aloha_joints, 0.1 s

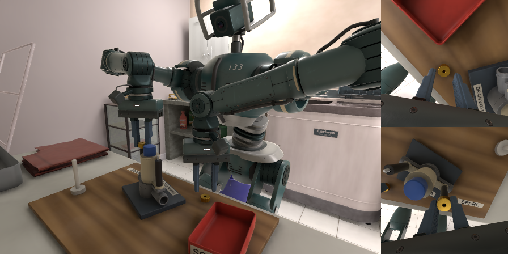R joints 105 23 -98 103 -77 85 -133, 411 -44 952, 0 0 -100, 53 -85 0, 22. L joints 102 40 -112 125 -91 73 -49, 343 127 859, -1 -1 -100, 73 -68 0, 32. Torso joints 337. Base. Camera 714 437 1125, -70 -68 -23, -70 72 0
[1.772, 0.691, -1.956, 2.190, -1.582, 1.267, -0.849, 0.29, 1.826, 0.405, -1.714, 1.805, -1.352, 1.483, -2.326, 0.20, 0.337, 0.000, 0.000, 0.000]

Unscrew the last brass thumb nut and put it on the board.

[1.771, 0.691, -1.957, 2.190, -1.584, 1.266, -0.849, 0.29, 1.810, 0.409, -1.695, 1.806, -1.370, 1.490, -2.595, 0.34, 0.337, 0.000, 0.000, 0.000]
